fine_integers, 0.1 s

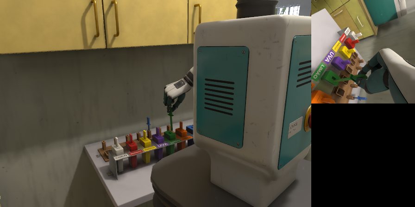R 461 -224 217, 43 -1 -90, 20 98 8, 0, tips 15 36 124, 18 52 126, 6 45 63, -10 43 56, -22 42 51. Base. Camera -218 389 517, 75 -59 -28, -63 -78 -3
46091,-22394,21733,2984,26859,513,0,1532,3567,12438,1754,5248,12600,633,4488,6299,-1014,4276,5612,-2204,4214,5112,0,0,0

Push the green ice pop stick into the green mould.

46269,-22315,21675,4199,26674,1169,15,1902,5079,11930,1937,3733,12013,634,4444,6302,-1023,4293,5576,-2168,4219,5127,-16,-19,0
